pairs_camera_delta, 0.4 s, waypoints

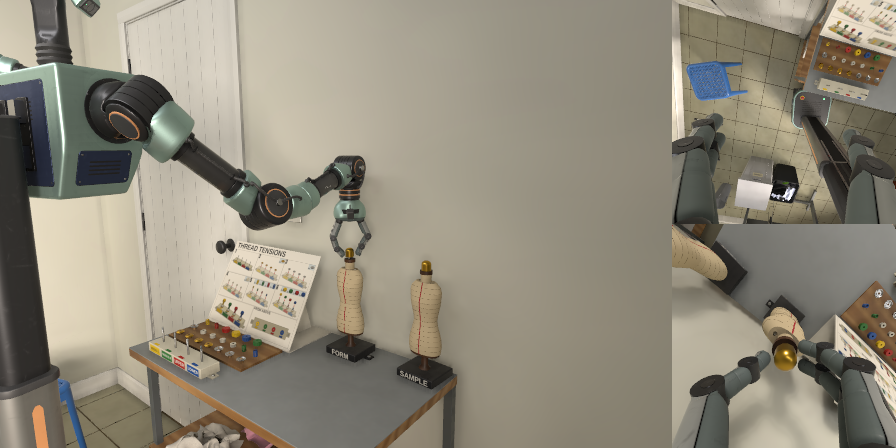R 40 76 1268, 2 99 17, -100 2 -4, 30, tips 0 -24 145, 12 23 147, -12 23 146. L -737 -169 1355, 2 99 16, 87 7 -50, 126, tips 0 75 145, 12 -74 147, -12 -74 147. Base. Camera 591, -2 -99 -16

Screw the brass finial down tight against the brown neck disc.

R: position x=-1 y=+0 z=+1 rotation rx=-0.6 ry=-30.6 rz=-4.9 grip=-13 thumb thumb_x=+0 thumb_y=+7 thumb_z=+0 index index_x=+0 index_y=-8 index_z=+0 middle middle_x=+0 middle_y=-6 middle_z=+0 | L: position x=+0 y=+0 z=+0 | base forward=+0 left=+0 turn_left=+0.0
